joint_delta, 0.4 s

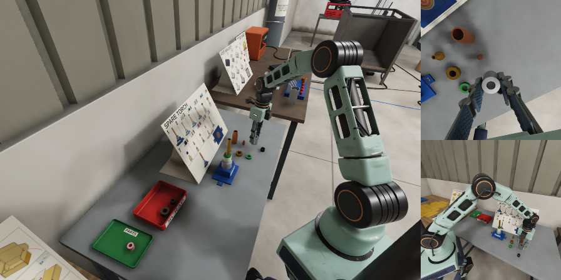R joints 16 41 4 88 -3 50 -34, 572 -133 71, 1 0 -100, 39 -92 0, 32. Torso joints 303. Base. Camera -54 491 721, 68 -40 -62, -49 -87 3

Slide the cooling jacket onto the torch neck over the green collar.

R486410506487505605516494 B500500500
